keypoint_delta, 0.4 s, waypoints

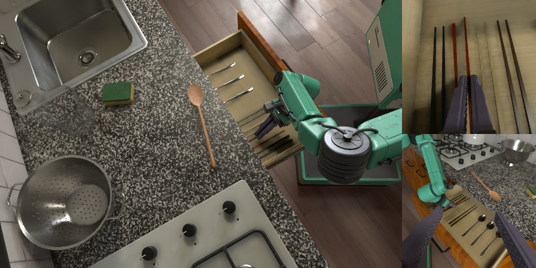R 103 553 673, -30 48 -83, -94 -3 33, 80. L 56 933 328, -53 80 -28, -47 0 88, 5. Camera 970, -14 93 34, 99 15 0

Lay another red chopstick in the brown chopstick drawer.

R500500500499500500499500500 L500522501495500508505500491
